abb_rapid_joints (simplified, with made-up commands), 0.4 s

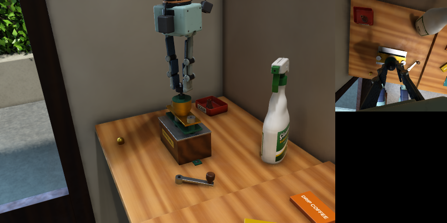R joints 31 40 56 91 -34 68 -168, 545 62 191, -1 0 -100, 35 -94 0, 28. Torso joints 242. Base. Camera 194 -598 466, 38 82 -43, 89 -45 -7
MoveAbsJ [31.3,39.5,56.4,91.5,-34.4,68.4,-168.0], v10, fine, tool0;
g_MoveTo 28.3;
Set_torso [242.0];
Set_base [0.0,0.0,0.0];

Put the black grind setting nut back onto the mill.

MoveAbsJ [31.0,40.1,55.9,92.1,-35.0,67.3,-167.6], v30, fine, tool0;
g_MoveTo 17.6;
